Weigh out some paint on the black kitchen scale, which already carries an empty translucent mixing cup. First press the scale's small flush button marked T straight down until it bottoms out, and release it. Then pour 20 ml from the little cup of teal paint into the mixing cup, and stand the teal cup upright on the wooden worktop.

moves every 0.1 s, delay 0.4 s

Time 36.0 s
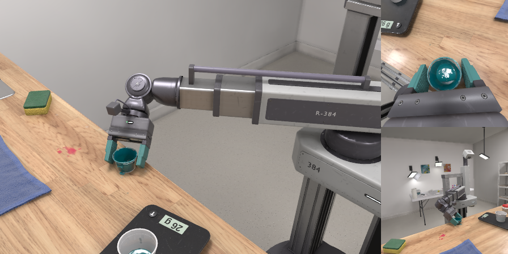C534 R459648427484562423402500521071e492618460

R504493517495500501500
R503495512496500501500
R501497507
R500499503
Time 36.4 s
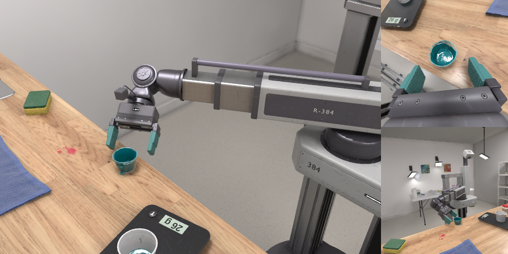C534 R462645438483556419402500521094e494618470

hold
hold
hold
hold
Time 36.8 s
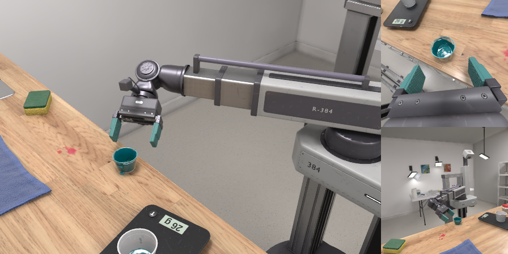C534 R463643442482552416402500521094e495618476

hold
hold
hold
hold
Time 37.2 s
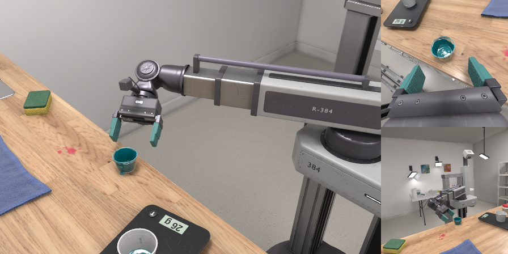C534 R463643442482552416402500521094e495618476

hold
hold
hold
hold
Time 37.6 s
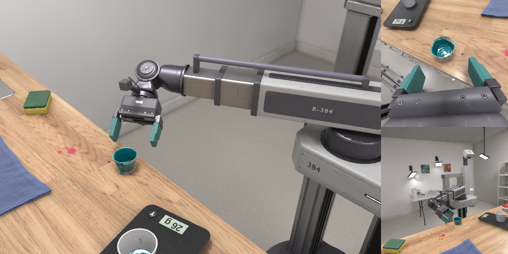C534 R463643442482552416402500521094e495618476

hold
hold
hold
hold
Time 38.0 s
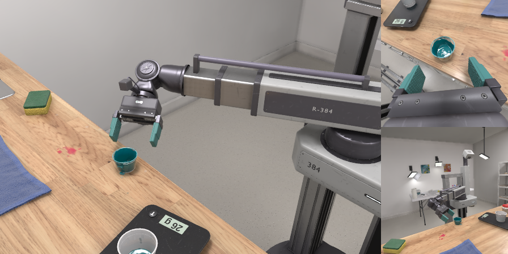C534 R463643442482552416402500521094e495618476

hold
hold
hold
hold
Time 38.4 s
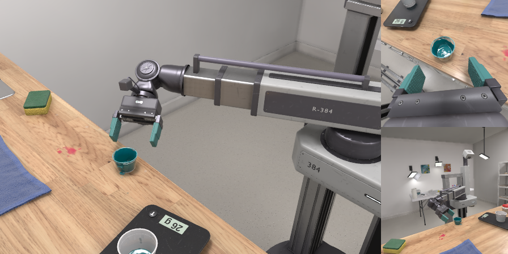C534 R463643442482552416402500521094e495618476

done
